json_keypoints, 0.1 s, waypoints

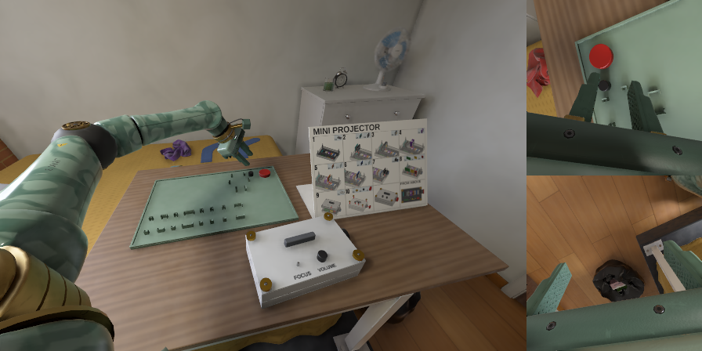R 401 -442 981, 0 0 -100, -56 83 0, 110. L 650 454 927, 50 -25 -83, -85 -32 -42, 35. Base. Head 36 35. Camera 184 51 1284, 66 47 -58, 58 -81 0
{"right": {"points": [401.7, -442.0, 1100.8, 437.6, -495.9, 980.6, 365.0, -388.1, 980.9]}, "left": {"points": [589.3, 484.4, 1026.4, 626.4, 445.5, 915.7, 672.7, 463.0, 938.5]}, "base": [0.0, 0.0, 0.000], "head": [0.620, 0.617]}

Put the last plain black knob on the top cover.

{"right": {"points": [401.5, -442.0, 1101.4, 437.4, -495.8, 981.2, 364.8, -388.0, 981.5]}, "left": {"points": [600.8, 519.2, 1003.9, 648.0, 468.3, 902.3, 685.6, 505.4, 915.8]}, "base": [0.0, 0.1, 0.000], "head": [0.615, 0.620]}
